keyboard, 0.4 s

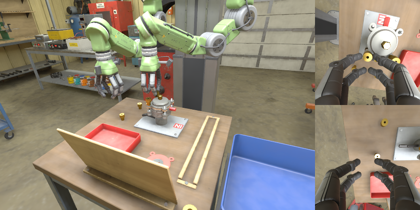R -220 305 698, 0 100 0, 89 0 -45, 32, tips 18 -24 146, 18 24 147, -18 24 146, -18 -24 146. L -38 295 687, 0 100 0, -30 0 -95, 23, tips 19 19 146, 18 -20 147, -18 -9 143, -18 9 143. Base. Camera 1251, -3 47 88, 100 5 0

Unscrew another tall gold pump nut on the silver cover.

L> d11 w11 e51 z2 index 0 1 1 middle 0 -9 3 ring 0 10 3
